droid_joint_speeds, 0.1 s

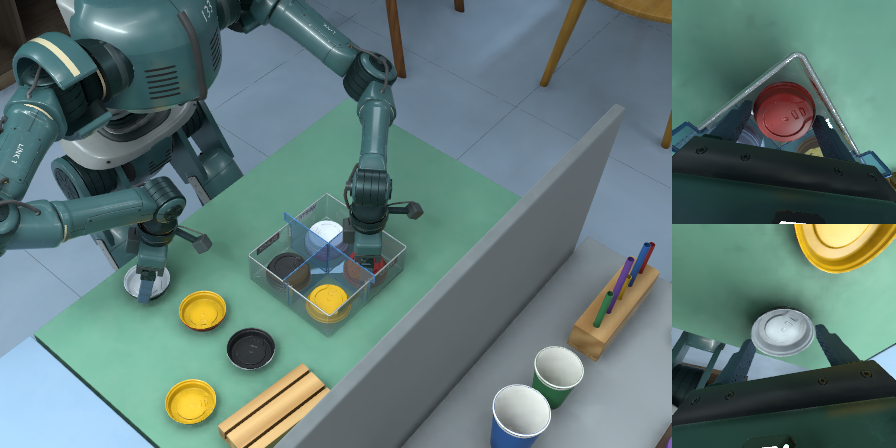R joints 98 58 -126 138 -101 80 35, 246 -254 811, -18 -19 -97, 70 -71 1, 85. L joints 67 11 -73 70 -115 93 -86, 526 39 804, 0 1 -100, 64 -77 0, 85. Torso joints 343. Base. Camera 1116 -803 2072, -41 52 -75, 76 65 3

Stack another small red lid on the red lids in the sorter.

[0.00, 0.00, 0.00, 0.00, 0.00, 0.00, 0.00, 0.28, 0.00, 0.00, 0.00, 0.00, 0.00, 0.00, 0.00, 0.11, 0.000, 0.000, 0.000, 0.00]
